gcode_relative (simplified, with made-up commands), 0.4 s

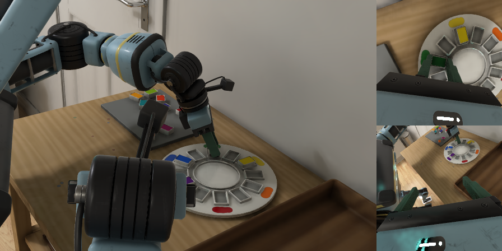R 388 -204 1088, 14 79 -60, 98 -19 -2, 110. L 657 227 854, 41 -9 -91, -22 -98 0, 35. Base. Camera 304 -690 1474, 26 83 -50, 96 -26 6

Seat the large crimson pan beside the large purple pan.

T2 G91 G1 X0.0 Y-0.1 Z4.1 A0.0 B0.0 C0.0 S50.4
